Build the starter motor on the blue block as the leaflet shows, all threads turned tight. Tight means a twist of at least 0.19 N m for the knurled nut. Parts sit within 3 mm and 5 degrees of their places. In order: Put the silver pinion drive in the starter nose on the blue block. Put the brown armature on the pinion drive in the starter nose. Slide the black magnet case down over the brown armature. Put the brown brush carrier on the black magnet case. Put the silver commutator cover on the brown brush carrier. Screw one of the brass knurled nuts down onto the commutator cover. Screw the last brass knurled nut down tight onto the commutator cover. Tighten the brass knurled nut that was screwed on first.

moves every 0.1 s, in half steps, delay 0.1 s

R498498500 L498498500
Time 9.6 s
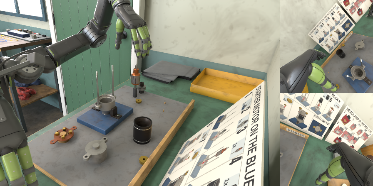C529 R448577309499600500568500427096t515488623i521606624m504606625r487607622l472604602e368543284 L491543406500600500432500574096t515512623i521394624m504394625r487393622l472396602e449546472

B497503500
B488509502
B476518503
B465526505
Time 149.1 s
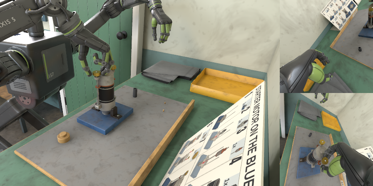C529 R467558389499600500584501554026t515526624i524567625m506568625r490541562l478540555e390540338 L524548484501600500444500583032t515477625i524430625m506429625r490460566l478461559e460523554

R500498500500404500500r500500502l500500502
R500498502500404498500
R500498502500404498500r500500502l500500502e571500523
R498498500500410500500r500500502
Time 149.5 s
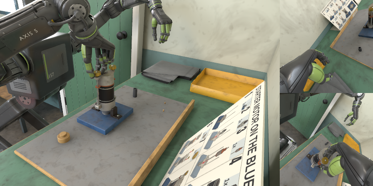C529 R468558388499600501527500596027t515526624i524568625m506568625r490541564l478540557e401543340 L524548484501600500444500583032t515477625i524430625m506429625r490460566l478461559e460523554

R498498501500444500500l501500502
R498500501500480500500r500499501
hold
hold
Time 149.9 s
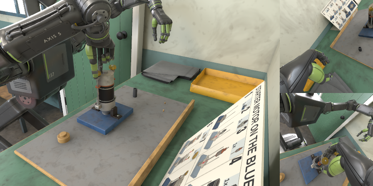C529 R468558388499600501493499600027t515526624i524568625m506568625r490540566l479539559e410543344 L524548484501600500444500583032t515477625i524430625m506429625r490460566l478461559e460523554

R498498500499502498500t500504500i500496500m500495500
R500498500497504497500
R498498500499508498500i500496501m500498500
R498498500500518498500t500503500i500501500m500500499
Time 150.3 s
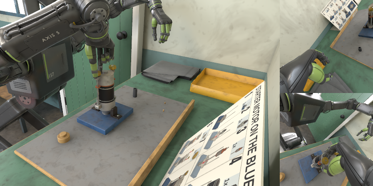C529 R468558388500600500495500600021t515529624i524565625m506566626r490540566l479539559e410543344 L524548484501600500444500583032t515477625i524430625m506429625r490460566l478461559e460523554

R496498499500550500500t500503500e457496483
R496498499500580500500
R496498501500594498500i499496499m500497499
R498498501500596498500t501507498i499493499m500494498r500501498l500500498
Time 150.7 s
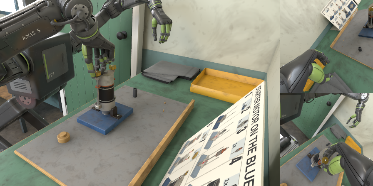C529 R468558388500600499537501593020t515532624i524567625m506567625r490540566l479539559e401542340 L524548484500600500444500583032t515477625i524430625m506429625r490460566l478461559e460523554

R498498501500596498500t501513496i498490498m500491497r500500497e445490491
R498498501502596499500t502514495r500500497l501500497
R500496502502598499500t501514495i498491497m499492497r500500497
R500496502500596500500r500500497l501500498e487462513
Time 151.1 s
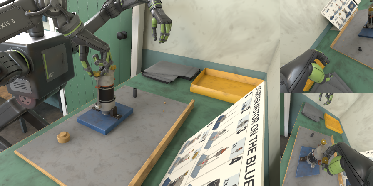C529 R467559389500600500589500545017t515533624i524564625m507565625r490540563l479540557e390541338 L524548484501600500444500583032t515477625i524430625m506429625r490460566l478461559e460523554

R500496502500596500500i499491498r500500497l500500498
R500496502500598498500m500493498r500500497l500500498
R500496500502598499500
R502496500502596500500r500501497l500501498e535432550
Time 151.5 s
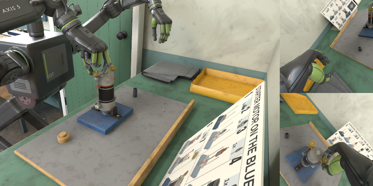C529 R467559389500600499596500473016t515532624i524563625m506564625r491540559l479540554e390532342 L524548484501600500444500583032t515477625i524430625m506429625r490460566l478461559e460523554

R502498500500596500500
R500498500500590500500
R500496500500556498500t502516495i498493498m500495498r499501499l500501498
R498496500500520500500
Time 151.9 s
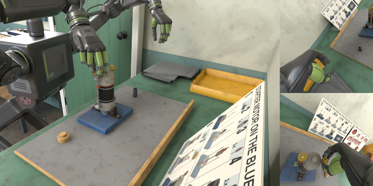C529 R468558389500600499559499419016t514532624i524562625m506564625r491541557l479541552e398519353 L524548484501600500444500583032t515477625i524430625m506429625r490460566l478461559e460523554

hold
Rr500502499
Rt502512496i499495498m500496498r500501499
R499498498502492500500t501504499i500498499m500498499r500499500
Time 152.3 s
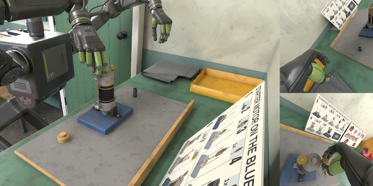C529 R468558389500600499556499417016t514532624i524563625m506564625r490542556l478541551e400517355 L524548484501600500444500583032t515477625i524430625m506429625r490460566l478461559e460523554

R499498498501478502500t500499500i500501500m500501500e486508488
R498498500501448502500t500497500i500503500m500503500
R496498499502420500500t499497500i500504500m500505500
R494498499502406500500
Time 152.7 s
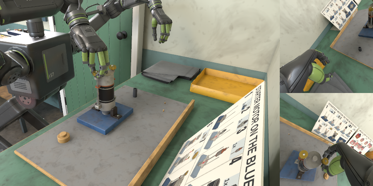C529 R468558389498600500577501436022t515529624i524565625m506566625r490541556l478541551e397520352 L524548484500600500444500583032t515477625i524430625m506429625r490460566l478461559e460523554

R497498497500404498500i500503500m500501500r500500501l500500501e462562452
R496500499500404498500t500499500r500500503l500499503
R496498499500404498500t501499500r500499503l501497504
R498500500500404500500r500499506l501498505
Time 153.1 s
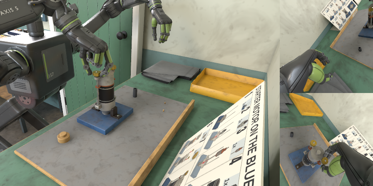C529 R467559389499600500600501503026t514527624i524568625m506568625r490541558l478541553e389534341 L524548484501600500444500583032t515477625i524430625m506429625r490460566l478461559e460523554

R500498498500404500500t500499500e509530490
R500498498500402500500m500501500l500499503
R498498500500402498500r500500502l500500502
R498498500500404498500r500500502
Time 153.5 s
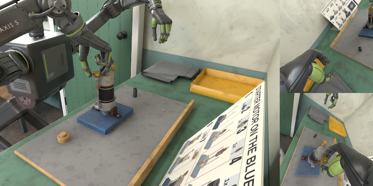C529 R468558388498600500573501569027t515526624i524568625m506568625r490540563l479538557e392541338 L524548484501600500444500583032t515477625i524430625m506429625r490460566l478461559e460523554

R500498500500404500500r500500502l500500501e562500517
R500500502500402500500l500500501
R500500502500410500500
R498498500500444500500
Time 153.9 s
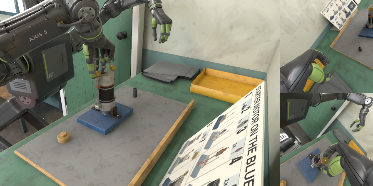C529 R468559388499600500509500600027t515526624i524568625m506569625r490540565l478539559e405542342 L524548484501600500444500583032t515477625i524430625m506429625r490460566l478461559e460523554

R498498501500480500500
hold
hold
R498498500499504498500t500504500i500495500m500496500
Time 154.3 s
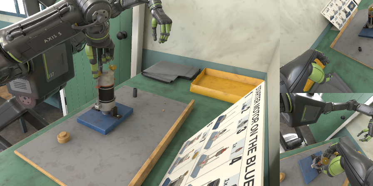C529 R468558388499600500492499600027t515526624i524568625m506569625r490540566l478539559e411543344 L524548484501600500444500583032t515477625i524430625m506429625r490460566l478461559e460523554

R498498500499506496500
R498498500499508498500i500495500m500496500
R498498500500518500500t500503500i499500500m500501500e483496494
R496498499500548500500
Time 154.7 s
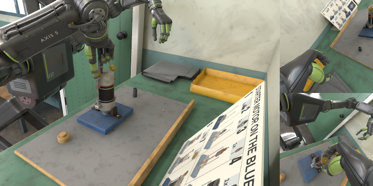C529 R468558388500600500497500600020t515530624i524564626m506566625r490540566l478539559e409543343 L524548484501600500444500583032t515477625i524430625m506429625r490460566l478461559e460523554

R496498499500580498500t500503501
R496498501500594498500t501501499i500496499m500498499e428500476
R498496501502596499500t501506498i500493499m500495499r500501498l501501499
R498496501502596499500t501510496i499491498m500492498r500500497l501501497
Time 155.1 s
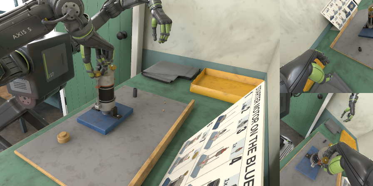C529 R467559388500600499553501585019t515532624i524565626m506567625r490540566l478539559e398543339 L523548484501600500444500583032t515477625i524430625m506429625r490460566l478461559e460523554

R500498502500596500500t501513496i498491498m500492498r500500497e457484498
R500498502500596500500t501511497i498492498m500494498r500500497l501500497
R500496502502596499500t501508498i499494498m500496499r500500497
R500496500502598499500r500500497l500500498e500456518
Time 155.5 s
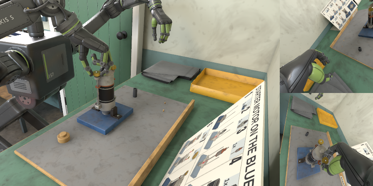C529 R467559389500600499596500528017t515532624i524564626m506565625r490540562l479540556e388540339 L524548484501600500444500583032t515477625i524430625m506429625r490460566l478461559e460523554

R500496500500598500500t501511497i499494498m500496498r500500497l500500498
R500496502500598500500t501509497l500500498
R500498500502596500500r500501498l500501498e533432549
R500498500502596500500m500497499
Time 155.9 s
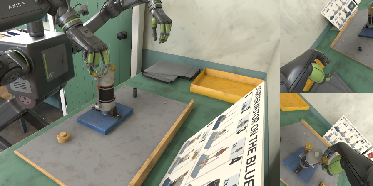C529 R467559389500600500590500457017t515532624i525563625m506564625r490540559l479540553e391529344 L524548484501600500444500583032t515477625i524430625m506429625r490460566l478461559e460523554

R500496500500590500500r499501498l500501499
R500496500500558498500r499501499l500501499
Rt501512497m500496499
R497496497500502500500t502513496i498494498m500495498r500502499l500501499
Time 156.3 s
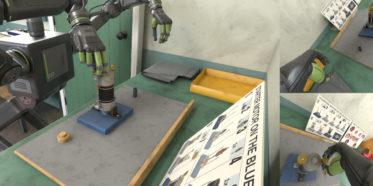C529 R468559389500600500556500417017t514532624i524563625m506565625r490541557l478541551e399517355 L524548484500600500444500583032t515477625i524430625m506429625r490460566l478461559e460523554

Rt502515495i498493498
Rt501512497i499495499m500496499
R498498500500492502500t500504499i500498499m500499499r500499500
R499498498500478502500t500499500i500501500m500501500l500499501
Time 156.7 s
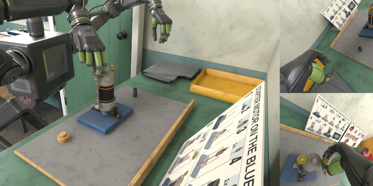C529 R468558389500600499557500418017t515532624i524563626m506564625r490543556l478542551e400517355 L524548484500600500444500583032t515477625i524430625m506429625r490460566l478461559e460523554

R499498498501448502500t500497500i500503500m500503500e473528469
R496498499501420502500t499497500i500503500m500504500
R494498499500406500500
R495500497500402498500i500502500m500501500r500500501
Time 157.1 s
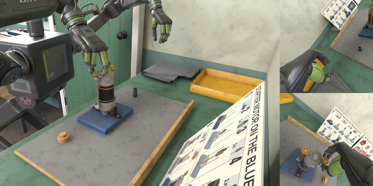C529 R468558389498600499587501450024t515528624i524566625m506568625r490542556l478541552e395523349 L524548484500600500444500583032t515477625i524430625m506429625r490460566l478461559e460523554

R496500499502402499500t500499500i500502500r500499504l500500503e469560460
R498498500502404500500t500498500l501499503
R498496500500404500500r500499506l501497504
R499498498500404500500l501498503
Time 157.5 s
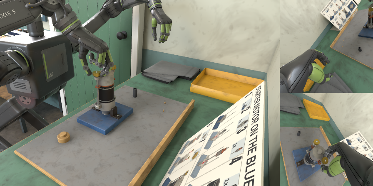C529 R467558389498600500598502521026t514527624i524568625m506568625r490541560l478540554e389536340 L524548484501600500444500583032t515477625i524430625m506429625r490460566l478461559e460523554

R500500498500404500500r500500504l501499503
R500500500500404500500r500500502e536514503
R498498500500402500500r500500502l500500502
R498498500500402498500
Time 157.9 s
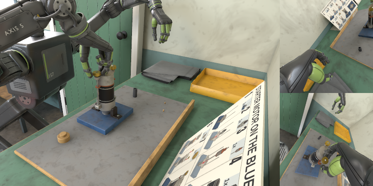C529 R468559388498600499559502580027t514526624i524568625m506568625r490540565l479538558e394542339 L524548484501600500444500583032t515477625i524430625m506429625r490460566l478461559e460523554

R500500500500404500500e568498525
R500500502500410500500l500501501
R500498502500442500500
hold
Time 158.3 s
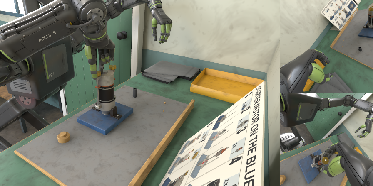C529 R468559388499600500496500600027t514526624i524568625m506568625r490540566l478539559e408542343 L524548484501600500444500583032t515477625i524430625m506429625r490460566l478461559e460523554

hold
hold
R496498501500502498500t501504500i499495500m500496500
R498498501501504496500
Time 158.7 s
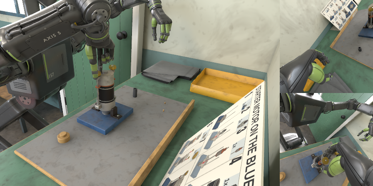C529 R468559388499600500493500600027t514526624i524568625m506568625r490540566l478539560e410542344 L523548484501600500444500583032t515477625i524430625m506429625r490460566l478461559e460523554

R498496500500510498500i500495500m500501500
R496498499500518500500t500503500i500499500m500502500
R496498499500548500500e459500482
R498498500500580500500t500503500
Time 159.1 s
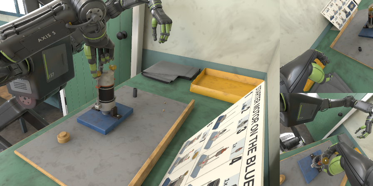C529 R468559388500600500505500600021t515530624i524564626m506568625r490540566l478539560e408543343 L524548484501600500444500583032t515477625i524430625m506429625r490460566l478461559e460523554

R496498501500594498500t500501500i500497499m500499500e428498476
R498498501500596498500t501505499i499494499m500497499r500500499l501500498
R500498502502596499500t501509497i499492498m500494498r500500497
R500498502502596500500t501512496i498491498m500493498l501500497
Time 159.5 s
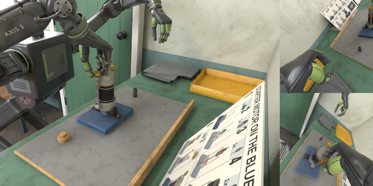C529 R467559388500600499568500574018t515532624i524564626m506567625r490540565l479539559e394542338 L523548484501600500444500583032t515477625i524430625m506429625r490460566l478461559e460523554

R498498500502598500500t501509497i499493498m500496499r500500497e470474505
R500496500500596500500r500500497l501500498
R500496502500596500500t501510497i498492498m500496499r500500497l501500498
R500498500500598500500t501509498i498493498m500497499r500500497l500500498e513444530
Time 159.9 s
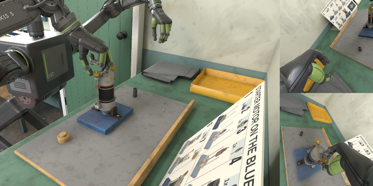C529 R467559389500600500599500510017t515533623i525563626m506566625r490540561l479539556e388538339 L524548484501600500444500583032t515477625i524430625m506429625r490460566l478461559e460523554

R500498500500598500500t501508498i498494498r500500497l500500498
R500496500500596500500l500500498
R500498498502596500500t501511497i498493498m500497499r500501498l500501498e542434557
R500498498500590498500t501509497i499494498m500498499
